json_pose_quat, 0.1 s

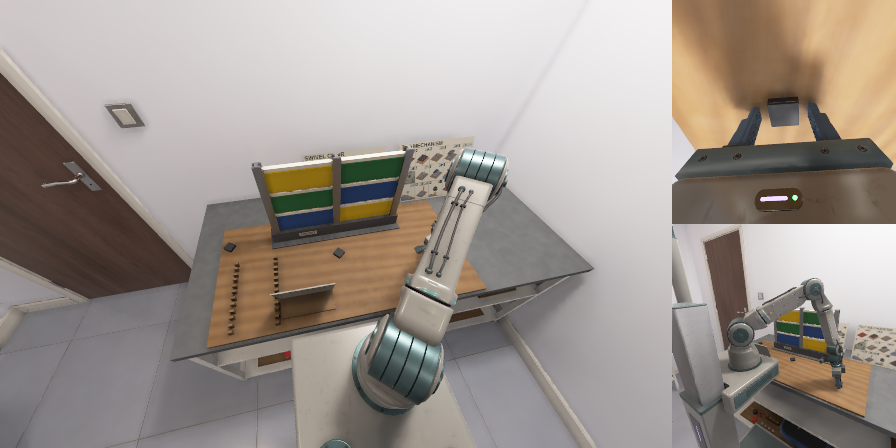R 419 -380 27, 3 -20 -98, 98 17 -1, 62. Base. Head -11 49. Camera 0 135 855, 64 -13 -76, -20 -98 0
{"arm": {"position": [0.419, -0.380, 0.027], "rotation": [0.076, 0.639, 0.762, -0.069], "gripper": 0.062}, "base": [0.000, 0.000, 0.000], "head": [-0.199, 0.859]}

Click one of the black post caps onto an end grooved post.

{"arm": {"position": [0.419, -0.380, 0.028], "gripper": 0.022}, "head": [-0.197, 0.859]}
